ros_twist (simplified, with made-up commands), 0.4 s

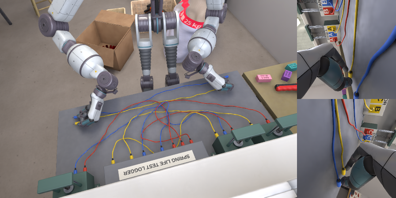R 501 -451 24, 6 -87 -48, 99 12 -11, 10, tips 21 36 153, 23 80 155, 9 54 93. L 354 358 24, -19 85 -49, -97 -25 -6, 10, tips 22 -37 153, 23 -79 155, 9 -54 92. Camera 966 -83 828, -57 -1 -82, 6 100 -6

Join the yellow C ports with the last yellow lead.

right_twist: {linear: {x: 0.020, y: 0.003, z: -0.022}, angular: {x: 0.05, y: -0.39, z: 0.01}}
right_gripper: {position: 0.010}
right_thumb: {thumb_x: 0.000, thumb_y: 0.000, thumb_z: 0.000}
right_index: {index_x: 0.000, index_y: 0.000, index_z: 0.000}
right_middle: {middle_x: 0.000, middle_y: 0.000, middle_z: 0.000}
left_twist: {linear: {x: 0.000, y: 0.001, z: -0.027}, angular: {x: 0.00, y: 0.00, z: 0.00}}
left_gripper: {position: 0.010}
left_thumb: {thumb_x: 0.000, thumb_y: 0.000, thumb_z: 0.000}
left_index: {index_x: 0.000, index_y: 0.000, index_z: 0.000}
left_middle: {middle_x: 0.000, middle_y: 0.000, middle_z: 0.000}
